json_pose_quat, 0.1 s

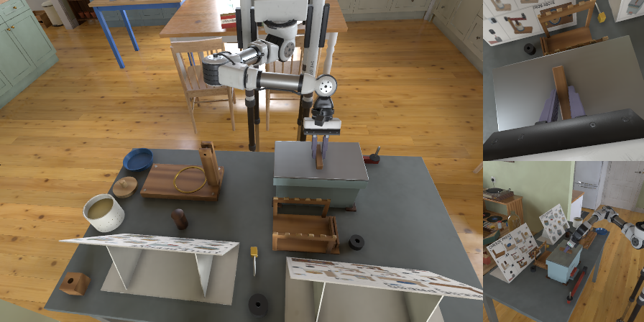R 709 153 198, 45 1 -89, 2 -100 0, 20. Base. Camera 1338 29 848, -66 -15 -74, -14 99 -8
{"arm": {"position": [0.709, 0.153, 0.198], "rotation": [0.002, -0.972, -0.011, -0.233], "gripper": 0.020}, "base": [0.000, 0.000, 0.000]}

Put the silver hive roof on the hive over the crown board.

{"arm": {"position": [0.708, 0.153, 0.189], "rotation": [0.002, -0.972, -0.011, -0.234], "gripper": 0.000}}
